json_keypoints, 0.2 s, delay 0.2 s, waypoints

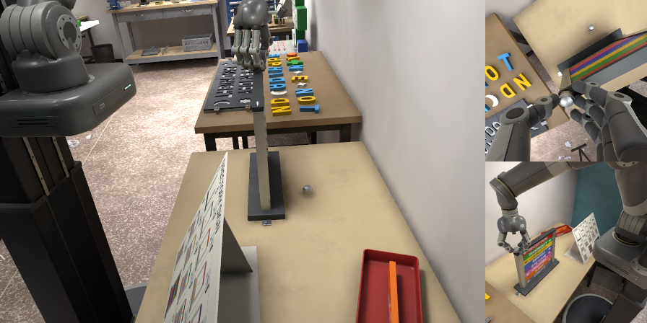R 436 397 341, 0 0 -100, -43 -90 0, 25, tips 0 -24 176, 30 19 177, 0 24 178, -30 20 177. Base. Camera 607 -716 623, -19 86 -48, 98 17 -9
{"arm": {"points": [436.3, 396.5, 460.8, 446.2, 417.1, 340.9, 426.6, 376.5, 340.7], "thumb": [0.0, -24.2, 175.5], "index": [30.3, 19.5, 177.0], "middle": [0.0, 24.2, 178.0], "ring": [-30.3, 19.8, 176.9]}, "base": [0.0, 0.0, 0.000]}

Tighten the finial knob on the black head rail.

{"arm": {"points": [435.4, 396.3, 461.0, 448.8, 414.3, 341.1, 422.4, 378.8, 340.9], "thumb": [0.0, -25.2, 175.5], "index": [30.3, 20.6, 177.7], "middle": [0.0, 25.2, 178.0], "ring": [-30.3, 21.8, 177.9]}, "base": [0.1, 0.1, 0.000]}
